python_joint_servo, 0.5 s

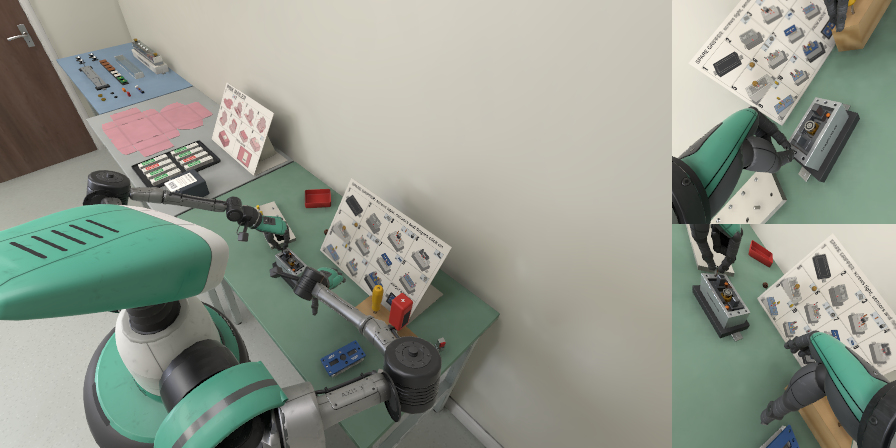R joints 87 23 -105 114 -139 63 -103, 395 72 134, 0 0 -100, 88 48 0, 96, tips 15 -12 123, 21 106 124, 4 106 125, -13 107 122, -28 104 102. L joints 78 89 -104 113 81 -22 -6, 423 338 98, 9 -3 -100, -87 49 -9, 0, tips 16 -39 125, 16 -56 126, 7 -44 68, -10 -42 61, -21 -40 55. Torso joints 370. Base. Camera 26 -442 1036, 45 55 -70, 77 -64 -1
right.servo_j([1.510, 0.407, -1.839, 1.988, -2.422, 1.104, -1.789])
right.gripper.move(0.096)
right.move_thumb(0.015, -0.012, 0.123)
right.move_index(0.021, 0.106, 0.124)
right.move_middle(0.004, 0.106, 0.125)
right.move_ring(-0.013, 0.107, 0.122)
right.move_little(-0.028, 0.104, 0.102)
left.servo_j([1.354, 1.558, -1.817, 1.972, 1.420, -0.388, -0.098])
left.gripper.move(0.000)
left.move_thumb(0.016, -0.039, 0.125)
left.move_index(0.016, -0.056, 0.126)
left.move_middle(0.007, -0.044, 0.068)
left.move_ring(-0.010, -0.042, 0.061)
left.move_little(-0.021, -0.040, 0.055)
torso.move(0.370)
base.move(0.000, 0.000, 0.000)

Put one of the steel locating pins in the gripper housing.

left.servo_j([1.346, 1.551, -1.821, 1.966, 1.409, -0.378, -0.089])
left.move_thumb(0.017, -0.045, 0.123)
left.move_index(0.017, -0.050, 0.124)
left.move_little(-0.021, -0.040, 0.054)
